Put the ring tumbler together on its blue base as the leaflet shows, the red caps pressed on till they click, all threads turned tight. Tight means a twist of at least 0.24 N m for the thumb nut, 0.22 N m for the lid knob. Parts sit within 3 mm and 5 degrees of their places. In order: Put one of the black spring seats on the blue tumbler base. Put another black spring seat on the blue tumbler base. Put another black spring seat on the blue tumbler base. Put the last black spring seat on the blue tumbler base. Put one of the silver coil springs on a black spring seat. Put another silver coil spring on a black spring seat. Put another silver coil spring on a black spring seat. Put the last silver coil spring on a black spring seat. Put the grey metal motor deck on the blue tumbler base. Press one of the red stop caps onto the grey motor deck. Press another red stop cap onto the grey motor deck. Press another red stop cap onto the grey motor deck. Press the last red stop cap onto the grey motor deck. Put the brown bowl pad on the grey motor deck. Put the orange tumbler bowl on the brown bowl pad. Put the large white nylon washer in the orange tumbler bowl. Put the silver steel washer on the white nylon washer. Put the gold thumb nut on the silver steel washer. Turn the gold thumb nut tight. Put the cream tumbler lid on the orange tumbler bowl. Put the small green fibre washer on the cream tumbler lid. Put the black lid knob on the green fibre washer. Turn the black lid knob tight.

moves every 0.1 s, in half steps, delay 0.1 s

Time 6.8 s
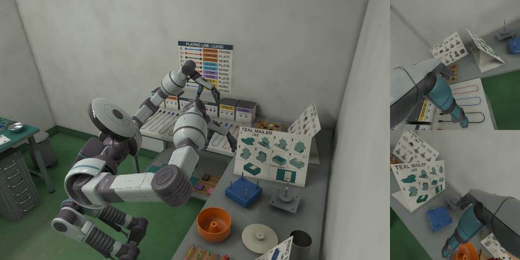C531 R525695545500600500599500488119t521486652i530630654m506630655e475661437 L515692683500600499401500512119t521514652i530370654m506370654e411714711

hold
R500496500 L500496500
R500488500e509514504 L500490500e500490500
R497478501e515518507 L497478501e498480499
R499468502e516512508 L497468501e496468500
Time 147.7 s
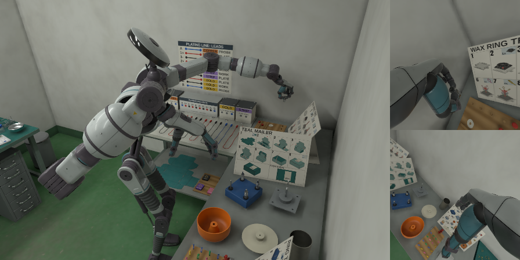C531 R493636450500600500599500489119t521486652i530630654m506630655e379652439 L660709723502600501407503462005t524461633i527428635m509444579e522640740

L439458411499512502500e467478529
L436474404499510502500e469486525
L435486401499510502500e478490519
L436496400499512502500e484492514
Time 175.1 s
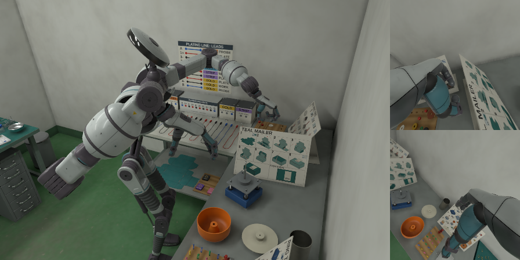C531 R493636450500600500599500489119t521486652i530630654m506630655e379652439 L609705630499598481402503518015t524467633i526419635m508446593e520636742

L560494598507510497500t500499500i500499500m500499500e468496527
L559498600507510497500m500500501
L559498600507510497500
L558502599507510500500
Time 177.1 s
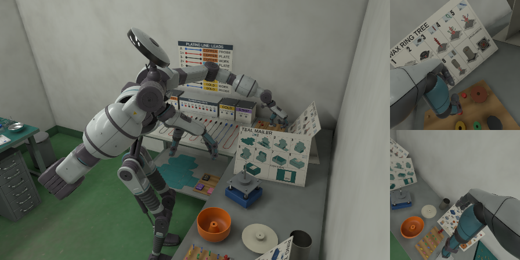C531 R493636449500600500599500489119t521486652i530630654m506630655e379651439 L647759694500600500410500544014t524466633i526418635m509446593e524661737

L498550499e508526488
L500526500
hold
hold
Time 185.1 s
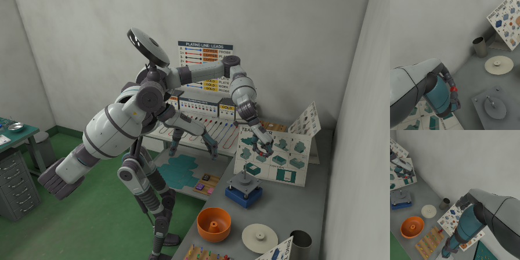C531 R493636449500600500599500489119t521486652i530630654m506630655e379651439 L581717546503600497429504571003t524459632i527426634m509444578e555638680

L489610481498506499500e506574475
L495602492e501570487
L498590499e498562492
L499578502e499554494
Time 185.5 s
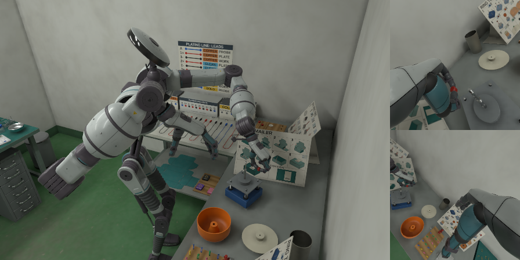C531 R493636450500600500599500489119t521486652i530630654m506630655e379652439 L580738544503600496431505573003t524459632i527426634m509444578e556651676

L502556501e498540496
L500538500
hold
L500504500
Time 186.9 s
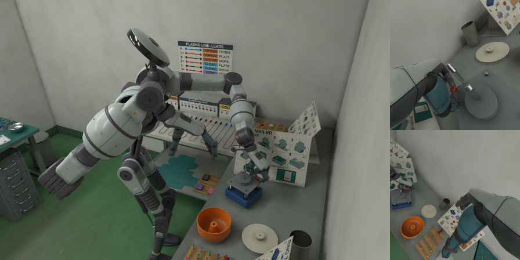C531 R493636449500600500599500489119t521486652i530630654m506630655e379652439 L580751544503600496431505572003t524459632i527426634m509444578e555661675

hold
hold
hold
L500502500t502490497i502511495
L500504500t503484493i504516491m500500501
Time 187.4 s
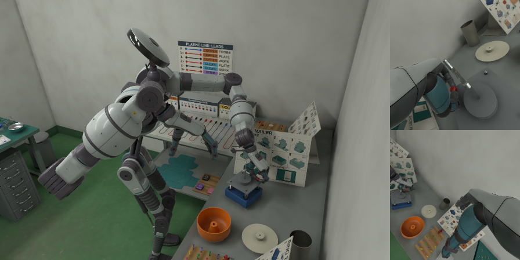C531 R493636449500600500599500489119t521486652i530630654m506630655e379652439 L580751544503600496431505572003t524459632i527426634m509444578e555661675

L500506500t503481492i504518490
L500510500t503481491i502520488
L498512499
L500514500m500500499
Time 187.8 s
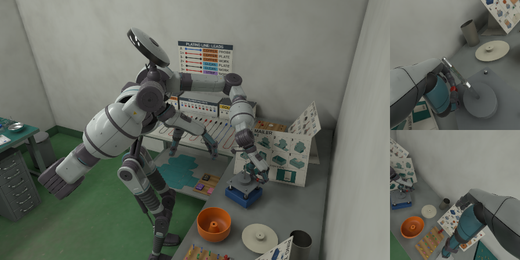C531 R493636450500600500599500489119t521486652i530630654m506630655e379651439 L580752544504600496431505572003t524459632i527427635m509444579e555662675

L500516500500500500500t503480492e499506497
L500518500e499506497
Le499506497
L498516499
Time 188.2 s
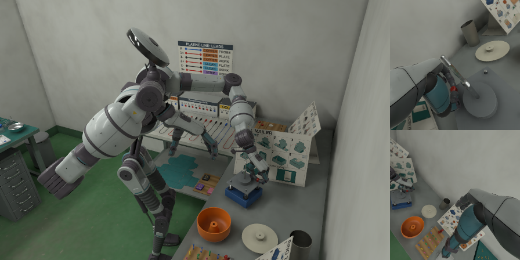C531 R493636450500600500599500489119t521486652i530630654m506630655e379651439 L580753544504600495431506572002t524458632i528427634m509444578e555662675

L498508499t502480490i502519490
L498500499
L498494499
L498488499
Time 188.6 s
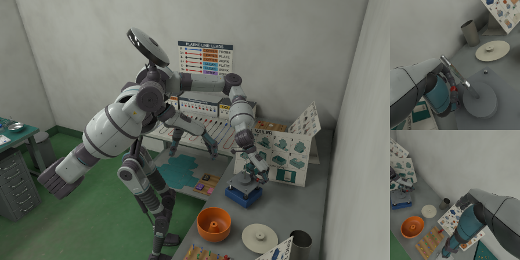C531 R493636450500600500599500489119t521486652i530630654m506630655e379652439 L580752544504600495431506572002t524458632i529427634m509444578e555662675

L498488499
hold
hold
hold
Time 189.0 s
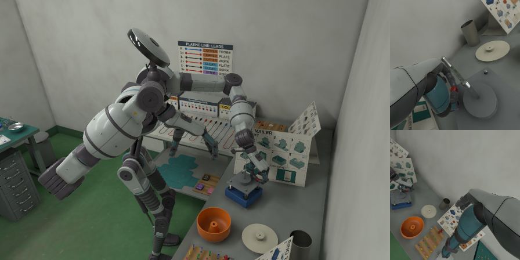C531 R493636449500600500599500489119t521486652i530630654m506630655e379652439 L580752544504600496431506572002t523458633i529427635m509444578e555662675

L498488499t503484492i501515491
Lt501494498i500505498
L497486501t500500499i499500500
L498486499t500500499i499499499
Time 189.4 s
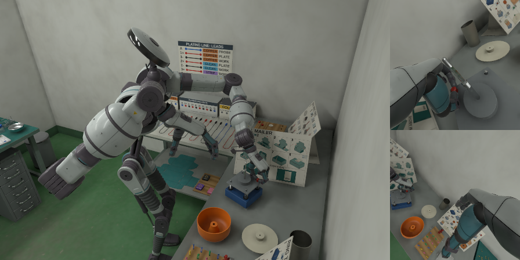C531 R493636449500600500599500489119t521486652i530630654m506630655e379651439 L580751544504600496431506572003t523459634i530427636m509444578e555661675

L499474502t500500499i500499499
L499464502t500501500e505470503
L499444502t500503500i499495500m500501504e504456505
L502424501t501506500i498492500m500500507e503444507
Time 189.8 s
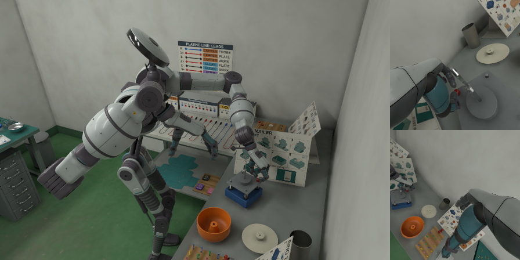C531 R493636449500600500599500489119t521486652i530630654m506630655e379652439 L580745544504600495431506572005t523460633i529426635m509444578e556655676

L502402501i497493500m500500507e501432510
L499392502m500500508e501428510
L499386502502494501500m500501506e499428509
L501386506502488501500i499499500m500501506e496428507
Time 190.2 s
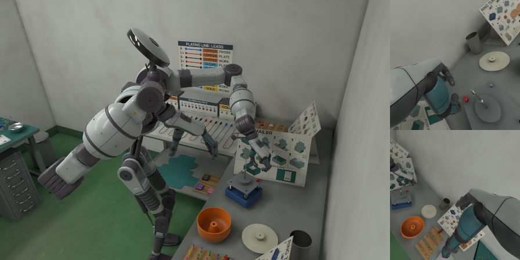C531 R493636449500600500599500489119t521486652i530630654m506630655e379652439 L580725544504600495431506572013t524465633i526418635m509445588e556642678

L506386513500480500500e494430510
L512390526499476502500e490432520
L518406550501476503500m500500501e485442535
L527420572502476501500e478450553
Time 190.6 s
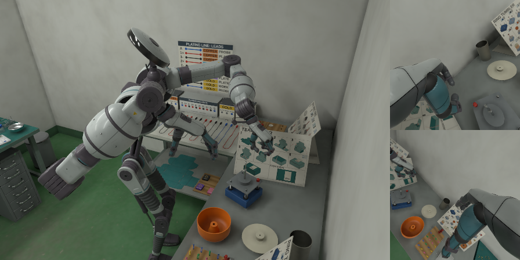C531 R493636449500600500599500489119t521486652i530630654m506630655e379652439 L581702548504600495421506562013t524466633i526418635m509446592e554628683

L534448591502476501500e476468568
L539476601502474501500e474486574
L542502605501474503500e474502574
L545512605502476501500e472506573
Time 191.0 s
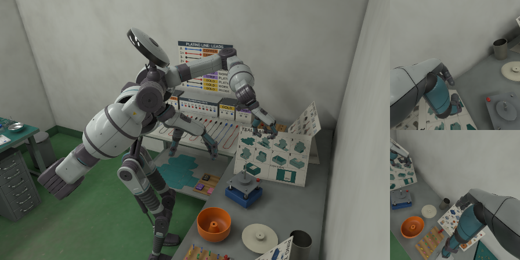C531 R493636450500600500599500489119t521486652i530630654m506630655e379651439 L588693566504600496412505547014t524466633i526418635m509446593e548624698

L542528605502476501500e473516571
L540528604502476501500e471518567
L538528603500474500500e470518566
L540528604500474500500e469516559
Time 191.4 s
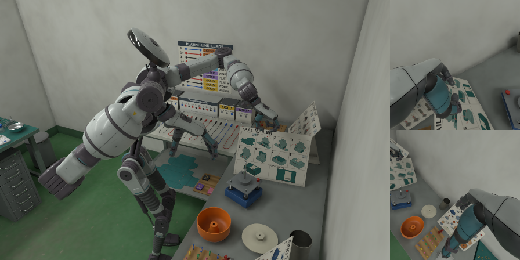C531 R493636449500600500599500489119t521486652i530630654m506630655e379652439 L596697585503600497406504533014t524466633i526418635m509446593e544627709

L540536604502474501500e470518557
L543530604502476501500e468516553
L541530602502476501500e468518550
L538530603502474501500e469518549
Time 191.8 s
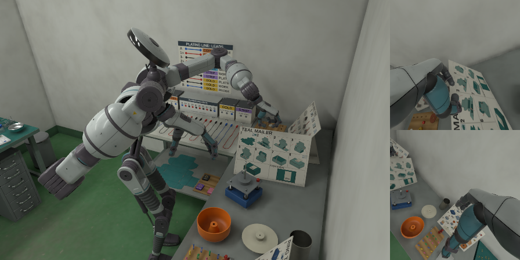C531 R493636449500600500599500489119t521486652i530630654m506630655e379651439 L605704610503600498401503514014t524466633i526418635m509446593e535632724

L538530603500474500500e469518544
L540530604500474500500e470516543
L543526604500476500500e471512538
L540534604502476501500e474518533
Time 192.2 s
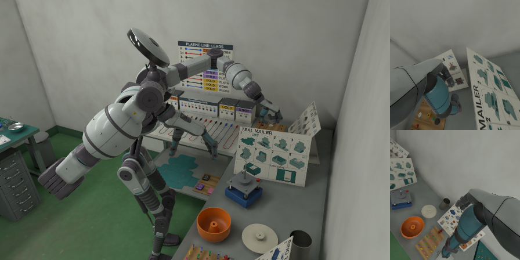C531 R493636449500600500599500489119t521486652i530630654m506630655e380652439 L613710631503600498400503495014t524466633i526418635m509446593e529635732

L541528602503476499500e473516530
L540530604502474501500e475514527
L538532603502474501500e478514524
L540532604500474500500e483514520
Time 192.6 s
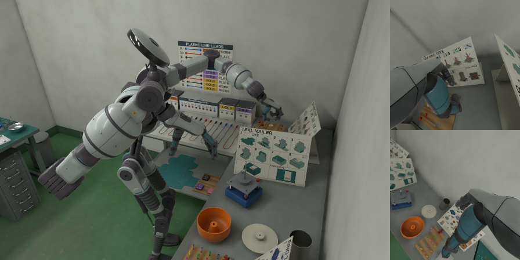C531 R493636449500600500599500489119t521486652i530630654m506630655e379652439 L621716652502600499402502478014t524466633i526418635m509446593e524638738

L541528602500476500500e484512518
L540532604502476501500e486516515
L539532601501476498500e488516511
L539540599501474498500e494516506
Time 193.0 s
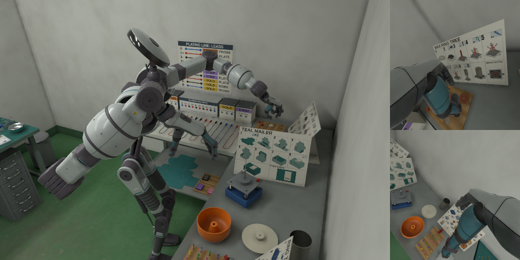C531 R493636449500600500599500489119t521486652i530630654m506630655e379651439 L629723674501600499408501461014t524466633i526418635m509446593e521641742

L537556595502474501500e503522499
L536562588502474501500e506526494
L531576577500476500500e512532489
L526588567501476498500e515536484
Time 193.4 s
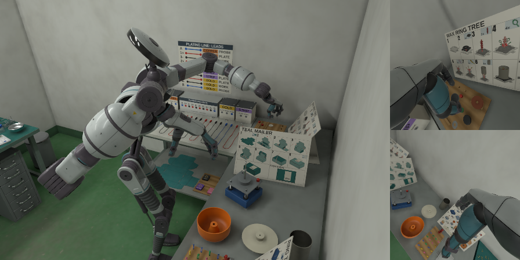C531 R493636449500600500599500489119t521486652i530630654m506630655e379652439 L636732691500600499415500447014t524466633i526418635m509446593e521645741

L519600552503476499500e523542475
L516602539503476499500e527544470
L511594524501478498500e529542466
L507584512501482498500
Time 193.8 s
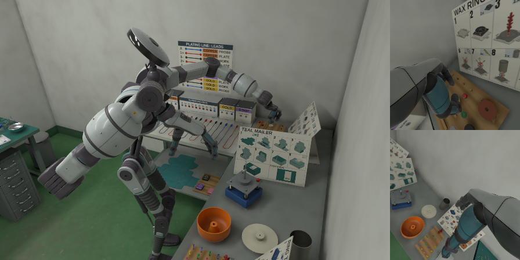C531 R493636450500600500599500489119t521486652i530630654m506630655e379652439 L640754703500600500427500432014t524466633i526418635m509446593e527655735

L502564504501486498500
L499550502500490500500
L500526500501494498500
hold
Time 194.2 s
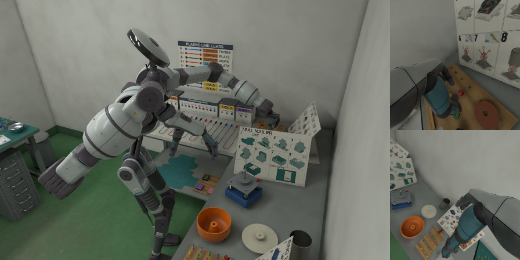C531 R493636449500600500599500489119t521486652i530630654m506630655e379652439 L641766704500600500433500425014t524466633i526418635m509446593e529661731

hold
hold
hold
L504512505499500502500
L506524509
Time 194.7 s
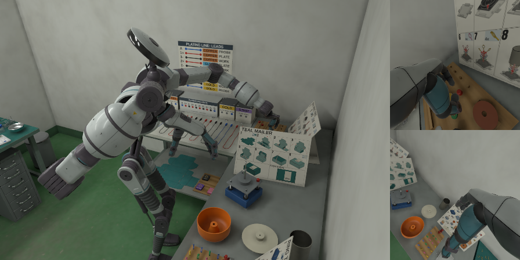C531 R493636449500600500599500489119t521486652i530630654m506630655e379652439 L641766704501600500434501425014t524466633i526418635m509446593e530661731

L506534509
L504534505
L503534502e510512485
L501534498
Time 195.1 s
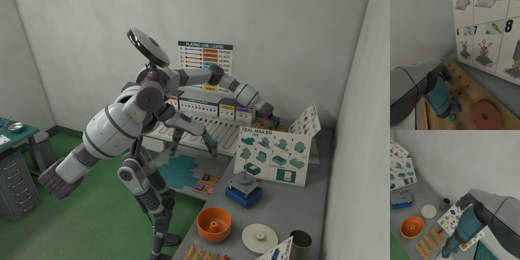C531 R493636450500600500599500489119t521486652i530630654m506630655e379652439 L642773706500600500434500425014t524466633i526418635m509446593e531664728

L500526500
L498518499
L502506501
hold
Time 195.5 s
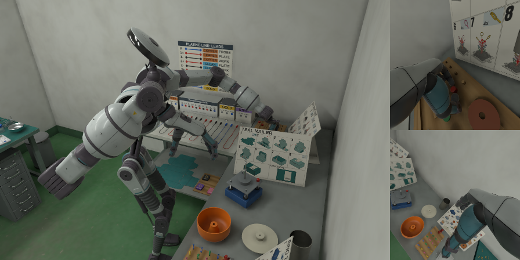C531 R493636449500600500599500489119t521486652i530630654m506630655e379651439 L642777706500600500434500425013t524466633i526418635m509446593e532666727

hold
hold
Lt500497500i500502501
Lt500495500i500504501
hold
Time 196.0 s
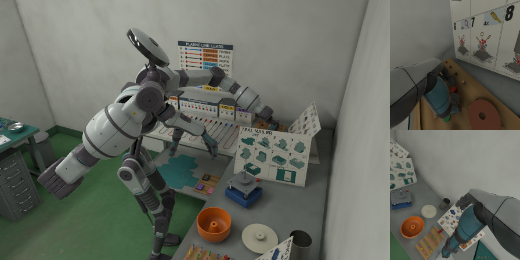C531 R493636449500600500599500489119t521486652i530630654m506630655e379651439 L642777706500600500434500425010t524464633i526420635m509446593e532666727

Li500504501
Li500504501
Lt500499500i500504501
Lt500498500i500504501
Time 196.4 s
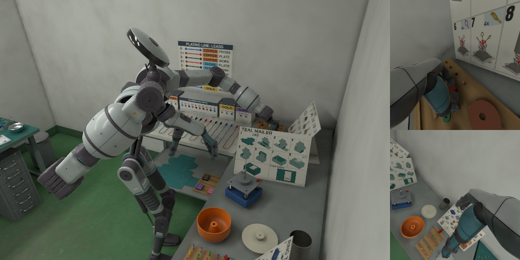C531 R493636449500600500599500489119t521486652i530630654m506630655e379651439 L642777706500600500434500425005t524461633i527424635m509446593e532666727

Lt500500499i500501499
Lt501496498i501504498m500500497
Lt501493496i501507496m500501496
L498500499t501492496
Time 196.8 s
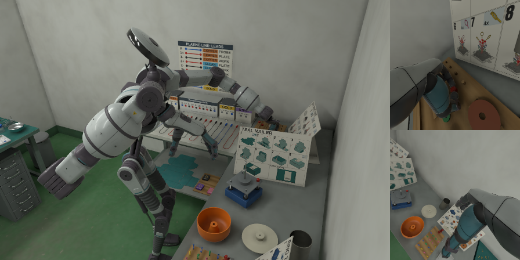C531 R493636449500600500599500489119t521486652i530630654m506630655e379651439 L642778706500600500434500425004t524460632i527426634m509446590e532666727

L498494499t501491497i501508498m500500496
L500486500m500500496
L503480499i501508497m500500496
L500474500t501491497m500500496
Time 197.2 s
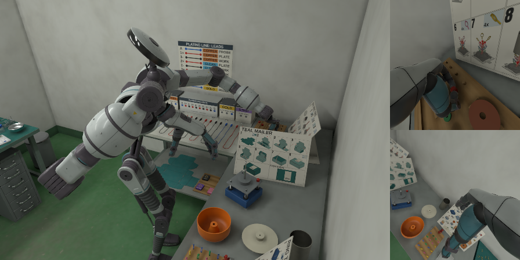C531 R493636449500600500599500489119t521486652i530630654m506630655e379651439 L642775706500600500434500425002t524459632i527427635m509446586e531665728

L498466499m500500496
L500448500
L500432500i502509496m500500497e494464517
L500414500e491454521
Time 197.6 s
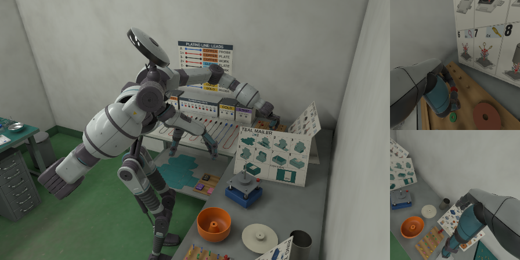C531 R493636450500600500599500489119t521486652i530630654m506630655e379651439 L642765706500600500434500425002t524459633i527427635m509446581e530660731

L499400502m500499498e488450523
L498388499499504502500e483450527
L498382496499510502500m500498498e476450530
L492386490502518501500e472452532
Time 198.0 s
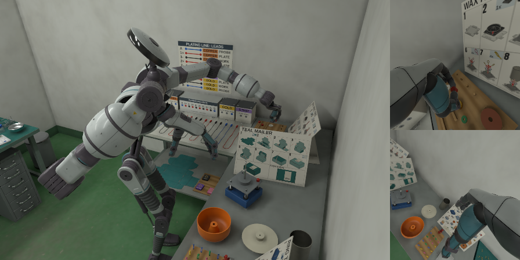C531 R493636449500600500599500489119t521486652i530630654m506630655e379652439 L642744706500600500431500427003t524459633i527427635m509445579e526650737

L487386480500522500500e471452531
L479394463500524500500e472458529
L469400449500524500500e471460527
L458420432499524502500
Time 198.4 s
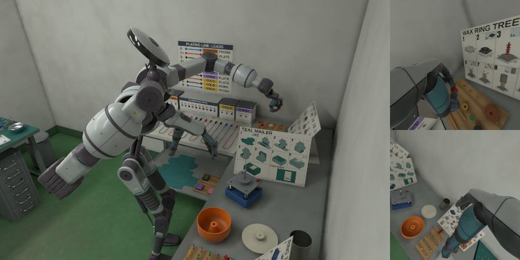C531 R493636450500600500599500489119t521486652i530630654m506630655e379652439 L638722699501600500420501439003t524459633i527427635m509444578e520641743

L451432421499524502500
L446454410499524502500
L442470406500524500500e491484506
L440480402500524500500e496484502
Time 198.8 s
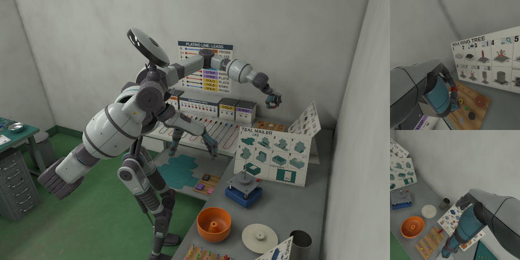C531 R493636449500600500599500489119t521486652i530630654m506630655e379651439 L627711682502600500411502454003t524459633i527427635m509444578e516637745

L439488399499524502500e501488498
L437494398499524502500e510498492
L439492399499524502500e512494489
L438494401499524502500e516494486
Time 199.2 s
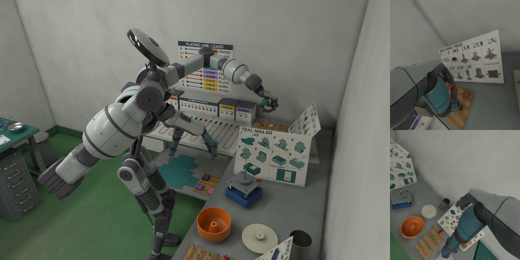C531 R493636449500600500599500489119t521486652i530630654m506630655e379652439 L614709661502600500405502469003t524459633i527427635m509444578e518636744

L441490400497524501500e518490483
L436496400499524502500e523496479
L439492399498524499500e525492473
L439492399500524500500t503492497e527492472
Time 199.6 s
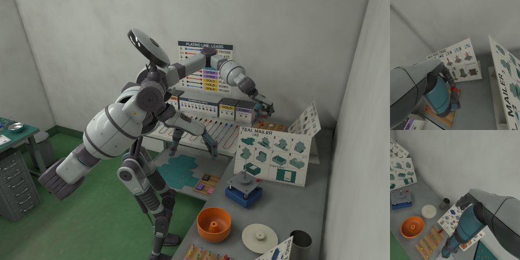C531 R493636449500600500599500489119t521486652i530630654m506630655e379652439 L602706641503600500401503486003t524459633i527427635m509444578e522634740

L438496401499524502500e532492466
L438496401499524502500e535492461
L438492401498524499500e535490461
L438492401500524500500e538490456
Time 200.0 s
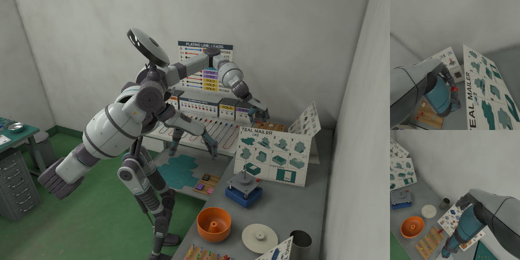C531 R493636449500600500599500489119t521486652i530630654m506630655e379651439 L591705623503600499400503501003t525459633i527427635m509444578e527633734

L438494401500524500500e541492448
L441490400500524500500e541490443
L438494401499524502500e542492439
L438492401499524502500e541492436
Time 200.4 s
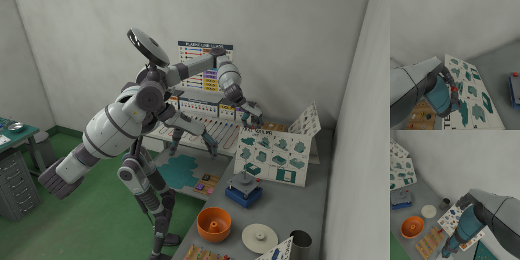C531 R493636449500600500599500489119t521486652i530630654m506630655e379652439 L577704599503600499402503520003t525459633i527427635m509444578e538630720

L438490401498524499500e540490431
L438492401498524499500e539490425
L440494402500524500500e538492422
L440496402500526500500e536496418
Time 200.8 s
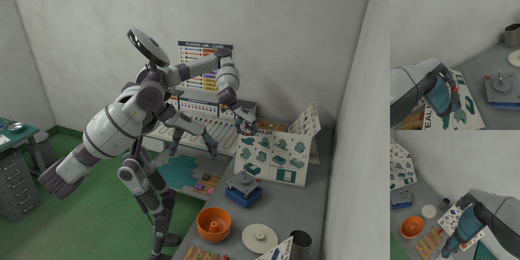C531 R493636450500600500599500489119t521486652i530630654m506630655e379651439 L564702579504600498407504536003t525459633i527427635m509444578e546628704

L438500401500524500500e535498413
L440512402497524501500e531506411
L443526404497524501500e530514410
L446550413500524500500e527532417
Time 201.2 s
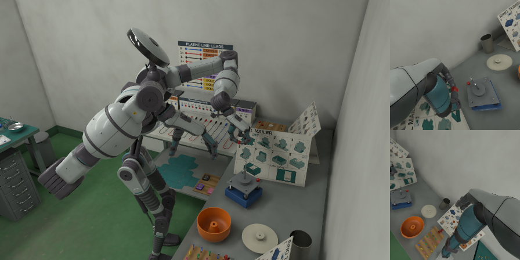C531 R493636449500600500599500489119t521486652i530630654m506630655e379652439 L552704559503600498414504552003t525459633i527427635m509444578e553629686

L453570425498524499500e521548426
L464586441498524499500e516560446
L474606459497524501500e512574467
L485602476497522501500e505570484
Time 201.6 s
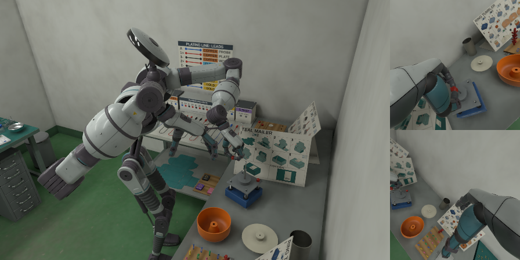C531 R493636449500600500599500489119t521486652i530630654m506630655e379652439 L544721546503600497424504565003t525459633i527427635m509444578e557640672

L494590491498520499500e501560498
L498576499498514499500e498552503
L499576502e498556503
L500570500e497552501
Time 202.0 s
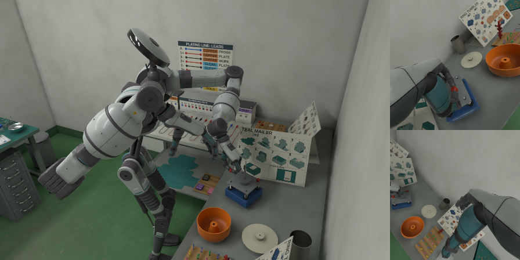C531 R493636450500600500599500489119t521486652i530630654m506630655e379652439 L543738544504600497431505573003t525459633i527427635m509444578e557651672

L500560500e497546498
L502538501e498528499
L500518500
hold
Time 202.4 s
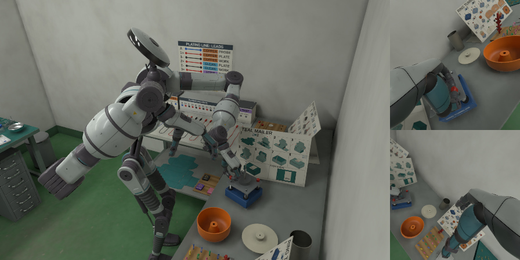C531 R493636449500600500599500489119t521486652i530630654m506630655e379652439 L543747544503600497431505572003t525459633i527427635m509444578e557658671

L500498500
hold
hold
hold
L502508501
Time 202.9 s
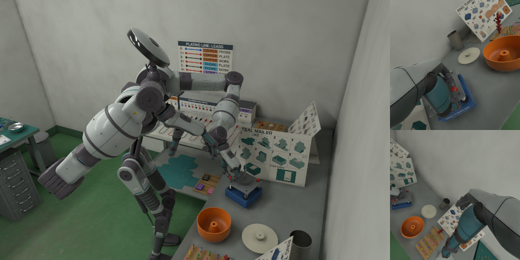C531 R493636449500600500599500489119t521486652i530630654m506630655e379652439 L543747544503600496431505572003t525459633i527427635m509444578e557657671

L502514504
L502518504
L502514501
L500516500
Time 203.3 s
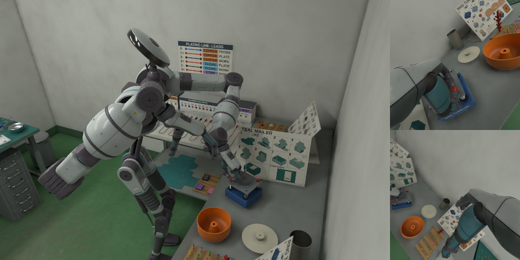C531 R493636450500600500599500489119t521486652i530630654m506630655e379652439 L543750545504600496431505572003t525459633i527427635m509444578e556660672

L500514500
L500510500
hold
hold
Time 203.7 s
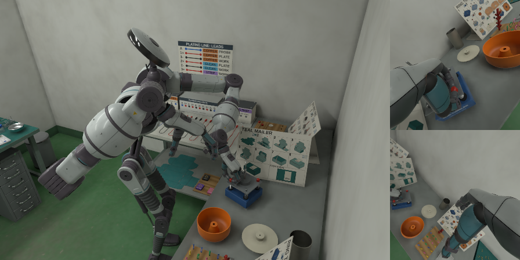C531 R493636449500600500599500489119t521486652i530630654m506630655e379652439 L543752545503600496431505572003t525459633i527427635m509444578e556661672

hold
L500500500t501486494i502514492m500501501
L500502500t502481491i503519488
L500506500
L500510500t503480491i504520488
